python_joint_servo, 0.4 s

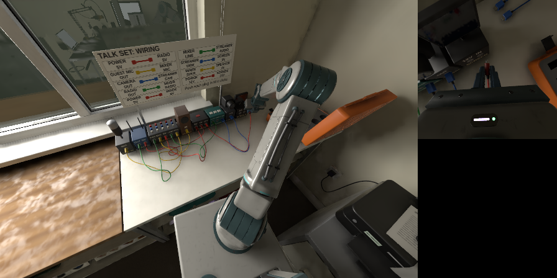R joints 52 35 22 96 -9 22 -11, 597 -352 87, 47 -16 -87, -31 -95 0, 11. Torso joints 410. Base. Camera -3 125 639, 62 -21 -75, -32 -95 0
arm.servo_j([0.911, 0.618, 0.387, 1.679, -0.159, 0.382, -0.200])
arm.gripper.move(0.011)
torso.move(0.410)
base.move(0.000, 0.000, 0.000)

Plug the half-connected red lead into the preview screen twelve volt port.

arm.servo_j([1.107, 0.751, 0.669, 1.639, -0.187, 0.473, -0.609])
arm.gripper.move(0.000)
